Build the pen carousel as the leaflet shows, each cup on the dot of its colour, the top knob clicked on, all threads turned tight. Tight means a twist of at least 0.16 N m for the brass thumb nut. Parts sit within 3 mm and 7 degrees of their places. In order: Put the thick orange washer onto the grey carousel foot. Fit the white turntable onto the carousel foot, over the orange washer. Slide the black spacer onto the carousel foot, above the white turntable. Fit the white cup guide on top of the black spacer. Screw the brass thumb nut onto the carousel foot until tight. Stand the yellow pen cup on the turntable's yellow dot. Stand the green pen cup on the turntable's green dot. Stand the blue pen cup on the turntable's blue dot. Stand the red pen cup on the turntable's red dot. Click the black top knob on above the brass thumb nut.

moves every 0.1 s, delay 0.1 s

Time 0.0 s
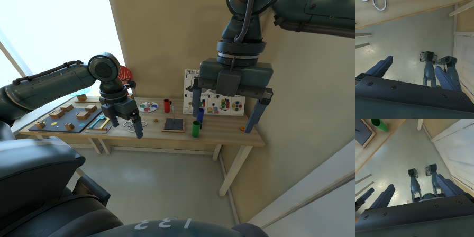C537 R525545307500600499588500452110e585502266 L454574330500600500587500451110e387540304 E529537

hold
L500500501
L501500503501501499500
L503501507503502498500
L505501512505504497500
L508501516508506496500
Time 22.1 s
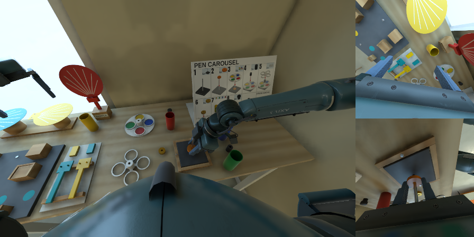C547 R513611311459591499502500400035e605533302 L382564323501600500564500576110e368525251 E495547

R501507500
hold
hold
hold
R500499500500500500519
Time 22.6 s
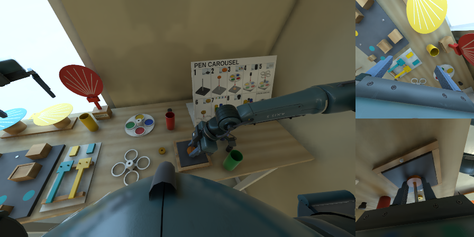C547 R513614311459591499502500400035e605535303 L382564323501600500564500576110e368525251 E495547

hold
R500500500
hold
hold
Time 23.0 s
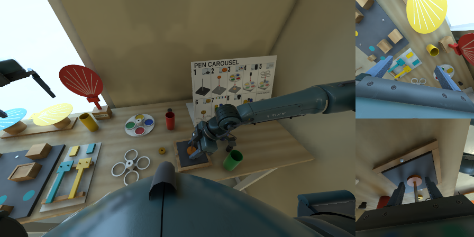C547 R513613311459591499502500400054e605535303 L382564323501600500564500576110e368525251 E495547

hold
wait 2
R504490500 L510504504499500499495
R509479500 L522509508497499497486
R514470501 L534513512496498496500
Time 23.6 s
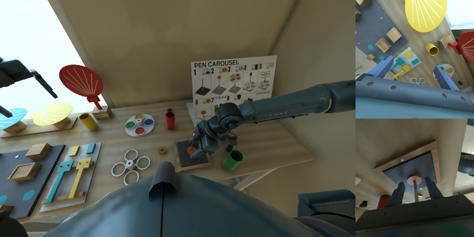C547 R514610311459591499502500400054e606534302 L385565324502600499564500577101e368525252 E495547

R516466500 L543516516496498495489
R518463501500499499500 L548519517495498494500
R521466504500497498500e515485480 L549519518495498493489e515497531
R530477514500492494500 L550519518495498493500e517497531
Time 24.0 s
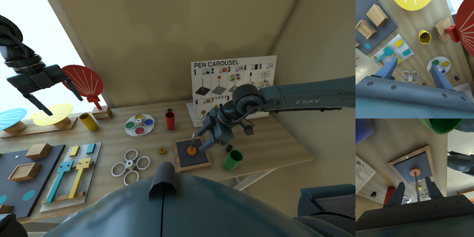C547 R522596311460592499503500400054e613528294 L403572331510599492562501579082e372524263 E495547

R539489524501486490500 L550519518495498493489
R544495530502482488500 L550520518495498493500
R545496531503481487500 L549519518495498493489
R546496532504481486500 L549518518496498493500
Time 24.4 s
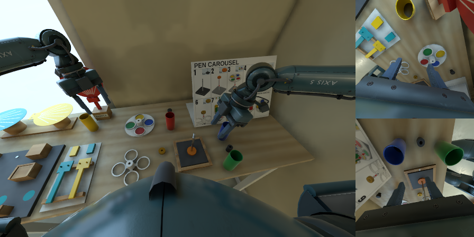C547 R539590322474596494524500403054e617525289 L425581339520597484559501580062e381525278 E495547

R545496532505482487500 L548518518496498493490
R544496532505482488500e499494500 L547521517496498493500e528511527
R541496530505483489500 L544523515496498493497e528512525
R531497523505487491500 L530525511497499495500
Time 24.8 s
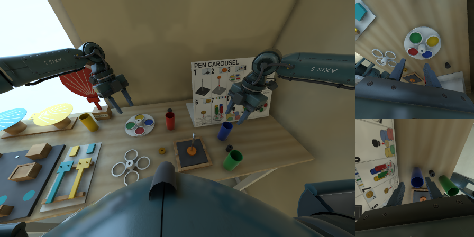C547 R558589336493600496550500413054e617524288 L446589346530593478557501582046e393530291 E495547

R519498515504492494500 L514526506
R509499508 L504519502
R503500503501499499500 L501510500
L500505500
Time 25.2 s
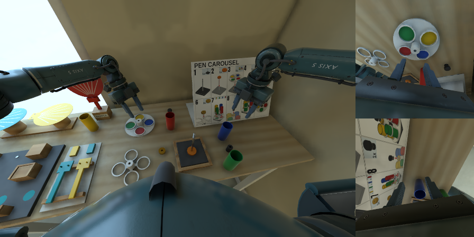C547 R565588341500600500558500419054e617523288 L452598348533591477557501582046e399535296 E495547

hold
hold
hold
L498509499500499500500
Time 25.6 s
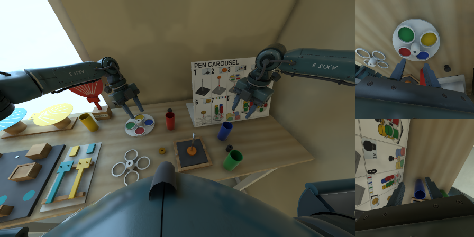C547 R565588341500600500559500419054e617523288 L452599349533591477557500582046e399536296 E495547

L497519498
L497525498
L497524499
L499520499
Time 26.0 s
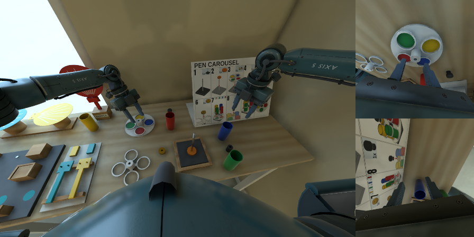C547 R565588341500600500559500419054e617523288 L451607348533591477556500583046e398539296 E495547

L500515500
L500508500
hold
L500500500
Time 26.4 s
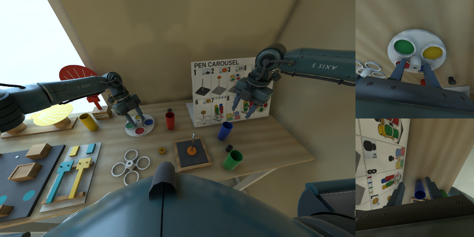C547 R565588341500600500559500419054e617523288 L451613348533591477556500583046e399543296 E495547

L500500500500500500470
hold
hold
hold
hold
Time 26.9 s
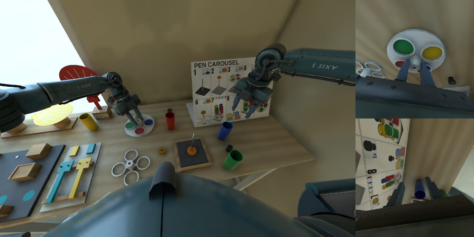C547 R565588341500600500559500419054e617523288 L450613348534591477556500583028e399543296 E495547

hold
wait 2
L500489500
L500477500
L500462500
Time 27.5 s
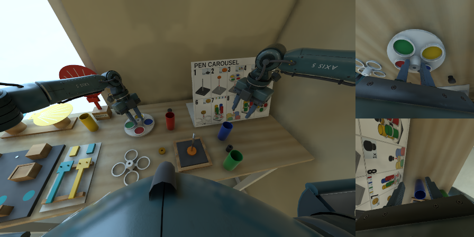C547 R565588341500600500559500419054e617523288 L451610348533591477556500583028e399542296 E495547

L501455499500499500500e496476497
L507458496500493499500
L514468493500487499500
L518478492500484500500
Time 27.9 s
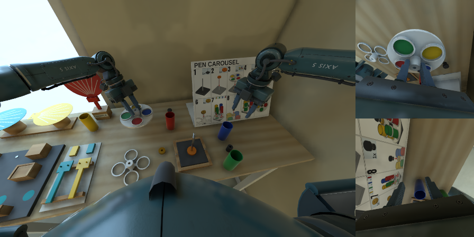C547 R565588341500600500559500419054e617523288 L453592347535591480550500587028e396533294 E495547

L519485491499482500500
L523487489499478499500
L526485487500474499500
L529483485500471500500
